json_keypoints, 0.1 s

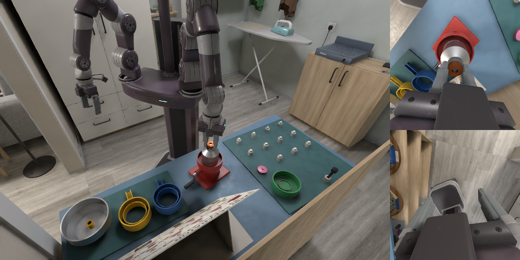R 309 -244 211, 14 -3 -99, -21 -98 0, 94. L 299 375 190, 0 0 -100, -6 100 0, 29. Base. Camera 843 552 740, -70 -32 -64, -40 92 -1
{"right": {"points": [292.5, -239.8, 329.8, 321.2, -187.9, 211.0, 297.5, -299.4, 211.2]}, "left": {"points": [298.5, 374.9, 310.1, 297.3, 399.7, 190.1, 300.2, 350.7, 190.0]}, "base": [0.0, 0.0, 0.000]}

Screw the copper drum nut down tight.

{"right": {"points": [292.4, -239.4, 329.8, 321.3, -187.6, 211.0, 297.6, -299.1, 211.2]}, "left": {"points": [297.7, 375.1, 309.4, 305.5, 393.7, 189.4, 290.4, 356.7, 189.3]}, "base": [0.0, -0.1, 0.000]}
